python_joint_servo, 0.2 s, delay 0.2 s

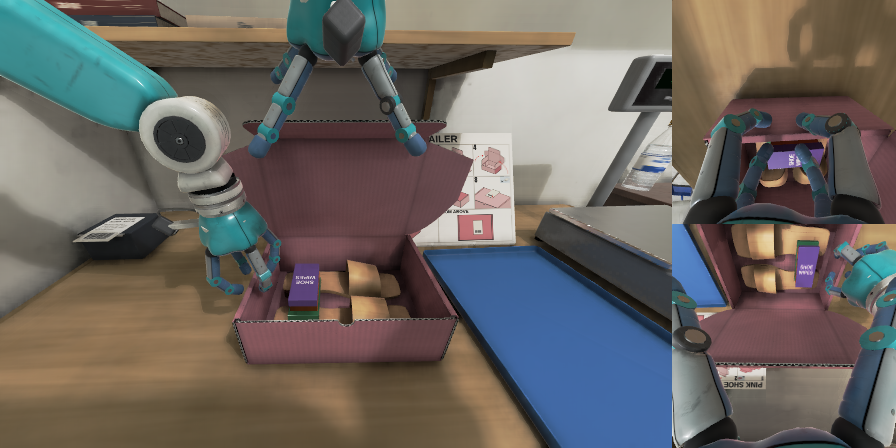R joints 90 28 -66 105 68 -99 47, 455 -18 317, 45 -1 -89, 64 70 31, 126, tips 0 -103 101, 104 0 100, 0 104 101, -104 0 100. L joints 93 37 -111 99 89 -46 -57, 444 111 98, 8 -11 -99, 73 68 -2, 40, tips 0 27 123, 27 0 123, 0 -27 123, -27 0 123. Torso joints 479. Base. Head -3 29. Camera 167 -4 339, 88 -4 -48, -5 -100 0
right.servo_j([1.578, 0.489, -1.146, 1.834, 1.181, -1.724, 0.828])
right.gripper.move(0.126)
right.move_thumb(0.000, -0.103, 0.101)
right.move_index(0.104, 0.000, 0.100)
right.move_middle(0.000, 0.104, 0.101)
right.move_ring(-0.104, 0.000, 0.100)
left.servo_j([1.630, 0.652, -1.940, 1.732, 1.554, -0.797, -0.996])
left.gripper.move(0.040)
left.move_thumb(0.000, 0.027, 0.123)
left.move_index(0.027, 0.000, 0.123)
left.move_middle(0.000, -0.027, 0.123)
left.move_ring(-0.027, 0.000, 0.123)
torso.move(0.479)
base.move(0.000, 0.000, 0.000)
head.move(-0.049, 0.498)

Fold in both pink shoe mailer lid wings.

right.servo_j([1.647, 0.560, -1.110, 1.843, 1.342, -1.738, 0.807])
right.move_thumb(0.000, -0.104, 0.099)
right.move_index(0.105, 0.000, 0.099)
right.move_middle(0.000, 0.106, 0.098)
right.move_ring(-0.106, 0.000, 0.098)
left.servo_j([1.691, 0.691, -1.926, 1.774, 1.614, -0.826, -1.016])
left.move_ring(-0.028, 0.000, 0.123)
torso.move(0.476)
